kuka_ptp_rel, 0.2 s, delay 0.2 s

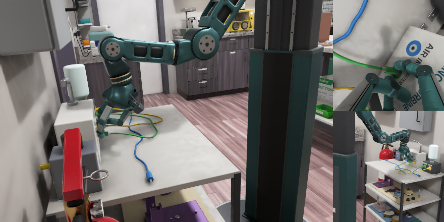R joints 24 31 69 1 -112 6, 550 -216 47, 41 -24 -88, 76 -44 48, 34, tips 0 29 107, 20 11 152, -21 12 152. Torso joints 752. Base. Camera 897 447 350, -63 -70 -33, -73 68 -7

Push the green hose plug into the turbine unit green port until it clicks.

PTP_REL {A1 0.01, A2 -1.29, A3 1.43, A4 -0.11, A5 -0.11, A6 -0.87}
GRIP(33.8)
